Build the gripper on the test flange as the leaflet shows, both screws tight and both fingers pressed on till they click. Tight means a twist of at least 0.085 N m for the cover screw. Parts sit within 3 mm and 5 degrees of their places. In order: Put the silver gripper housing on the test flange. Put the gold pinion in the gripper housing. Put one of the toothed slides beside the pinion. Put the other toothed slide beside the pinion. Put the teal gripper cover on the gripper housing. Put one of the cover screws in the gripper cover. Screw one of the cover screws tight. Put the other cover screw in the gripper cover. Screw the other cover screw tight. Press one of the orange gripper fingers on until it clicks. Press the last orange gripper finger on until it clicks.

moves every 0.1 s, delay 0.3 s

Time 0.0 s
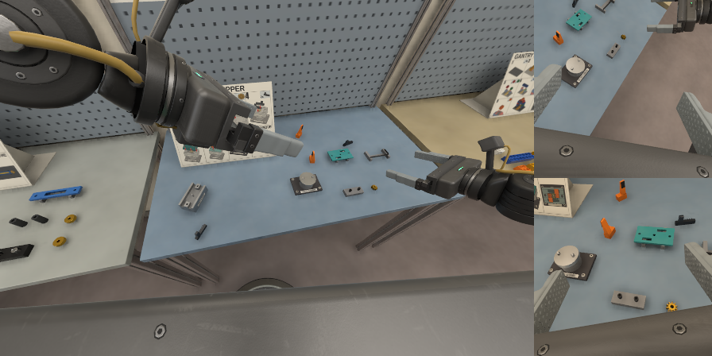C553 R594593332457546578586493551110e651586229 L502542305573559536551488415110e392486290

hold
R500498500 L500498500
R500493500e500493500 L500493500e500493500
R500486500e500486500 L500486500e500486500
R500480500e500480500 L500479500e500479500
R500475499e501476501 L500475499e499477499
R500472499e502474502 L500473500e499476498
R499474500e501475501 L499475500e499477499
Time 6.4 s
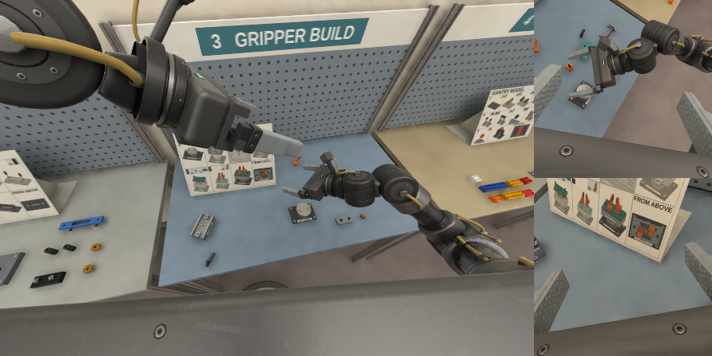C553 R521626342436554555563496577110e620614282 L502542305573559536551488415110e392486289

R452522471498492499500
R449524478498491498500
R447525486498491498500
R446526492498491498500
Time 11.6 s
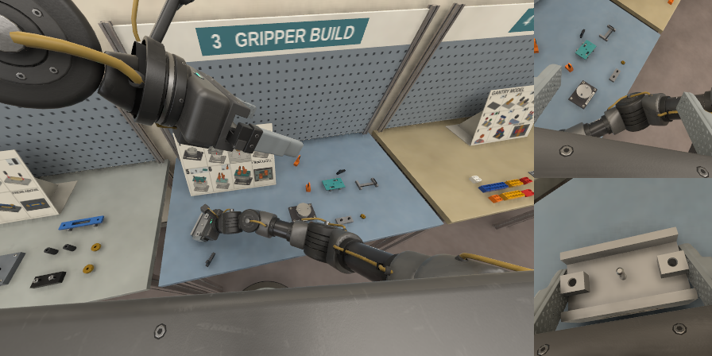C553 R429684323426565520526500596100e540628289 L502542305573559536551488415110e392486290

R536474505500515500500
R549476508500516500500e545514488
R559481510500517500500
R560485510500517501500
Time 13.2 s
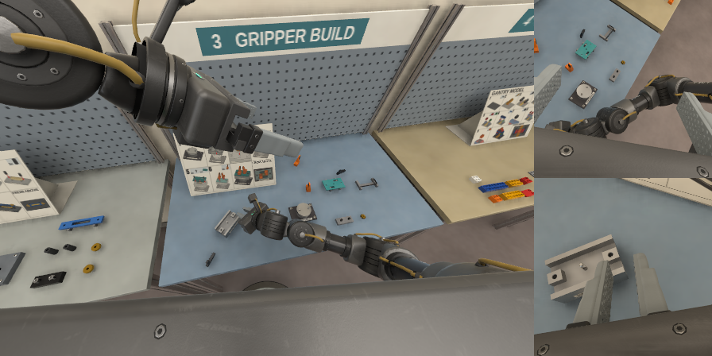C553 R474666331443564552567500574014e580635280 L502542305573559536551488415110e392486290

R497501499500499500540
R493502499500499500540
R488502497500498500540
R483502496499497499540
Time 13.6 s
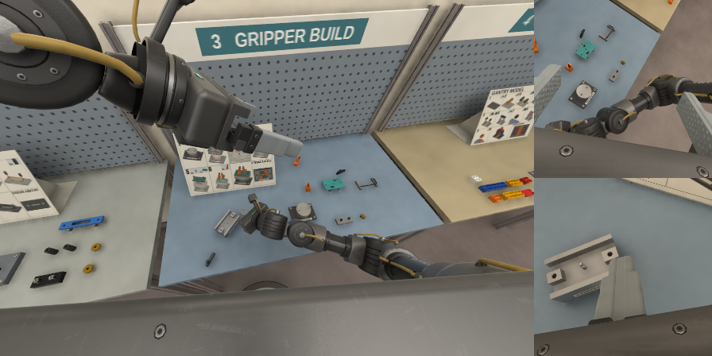C553 R474666331443564552567500574000e579635280 L502542305573559536551488415110e392486290

R479502495499495499540
R477502496499494499540
R476503495499494499540
R477505495499494499540
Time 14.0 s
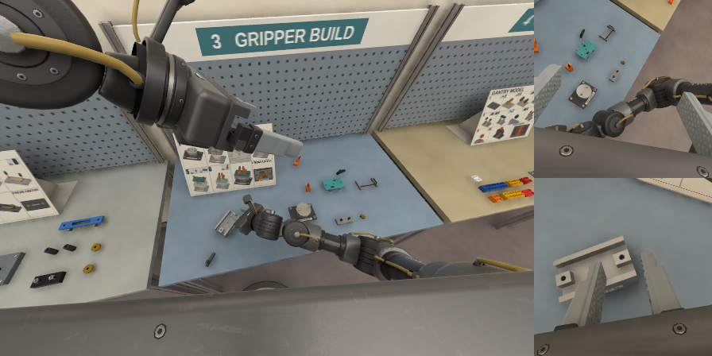C553 R469667330442565549565500576041e576635281 L502542305573559536551488415110e392486290

R480509495499494499532
R483513496500493499500
R489516497500495499500
R494518498500497500500e494502497
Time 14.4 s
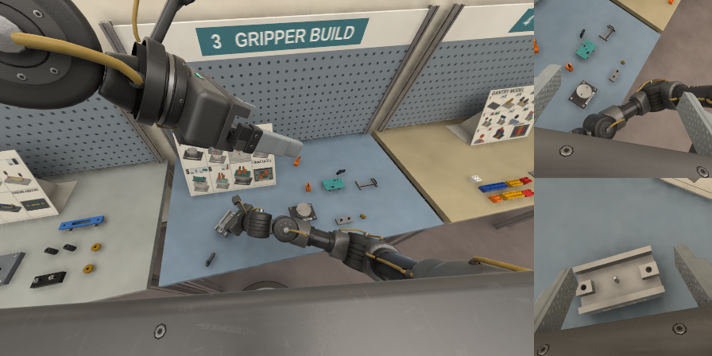C553 R459669328439566544558500581099e569635283 L502542305573559536551488415110e392486290

R498522499e496503494
R500526499e497503494
R500523500e497502496
R500517500e497502497
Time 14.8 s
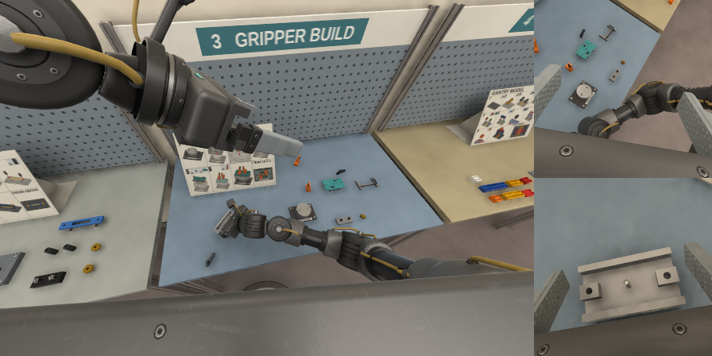C553 R455676327437567540553500585109e564635284 L502542305573559536551488415110e392486290

R500509500e498501498
hold
hold
hold
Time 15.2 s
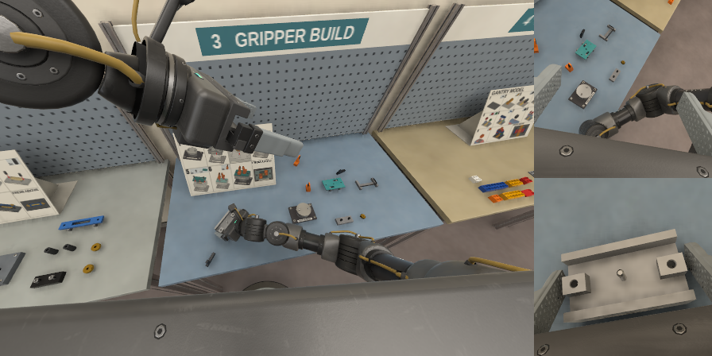C553 R455684327437567540553500585109e563636282 L502542305573559536551488415110e392486290

R501499500500500500460
R500500500500500500460
R500500500500500500460
R500500500500500500460
R500500500500500500490
R500500500500500500490
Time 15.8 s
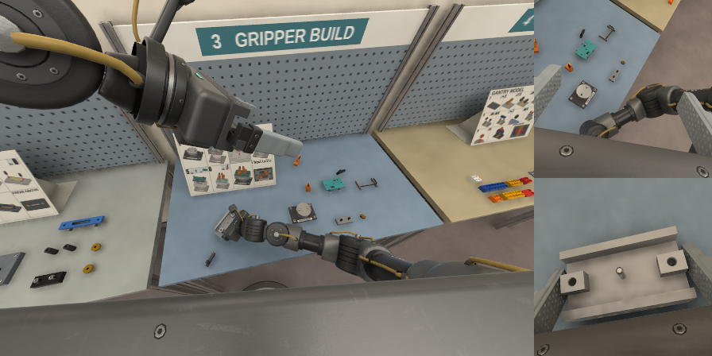C553 R455684327437567540553500585100e563636282 L502542305573559536551488415110e392486290

R500500500500500500490
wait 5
R500493500
R501486500
R508476502500504500500
R519472504500508500500
R534471506500512500500
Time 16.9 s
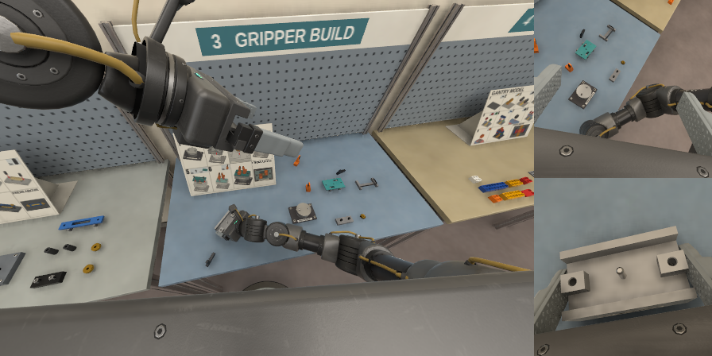C553 R455684327437567540553500585100e563636282 L502542305573559536551488415110e392486290

R547474508500515501500e534502490
R556479510500516501500e539501488
R558484510500515500500e540498489
R559487511500514500500e541495491
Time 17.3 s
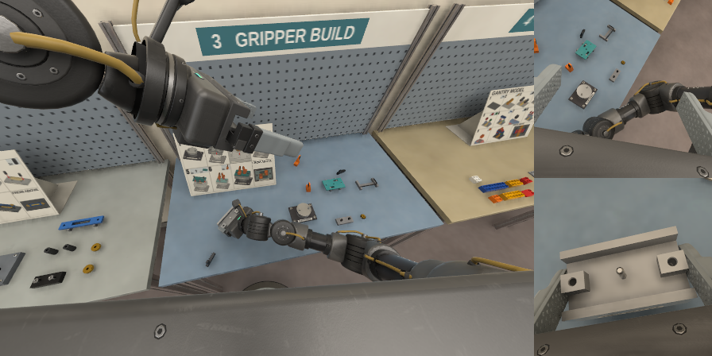C553 R462674328441567545561500579100e569636282 L502542305573559536551488415110e392486289

R559490510500514500500e540494490
R560492511501514500500e540493489
R560493510501515500500
R561494511500515500500
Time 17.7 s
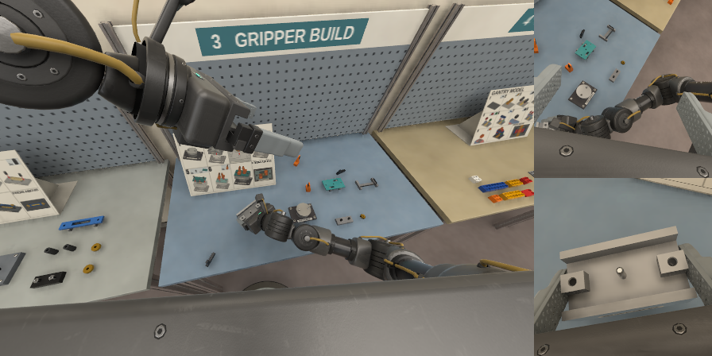C553 R484667332451567556576500565100e585635277 L502542305573559536551488415110e392486290

R561495511500515500500
R562498511500515500500
R561501510500515500500
R554502510501515500500
